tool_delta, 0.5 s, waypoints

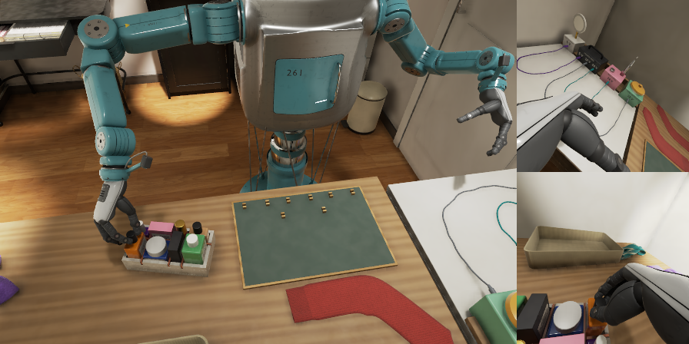R -299 692 432, 37 90 -24, -57 1 -82, 12, tips 15 32 125, 22 59 125, 4 60 126. L 586 594 683, -73 41 -55, -69 -44 58, 96, tips 15 12 123, 21 -106 124, 4 -106 125. Base. Camera 802, 0 74 68, 100 0 0

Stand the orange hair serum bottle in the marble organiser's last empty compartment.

R495500509500500500488t500513496i499493498m500493497 L500500500 B500500500
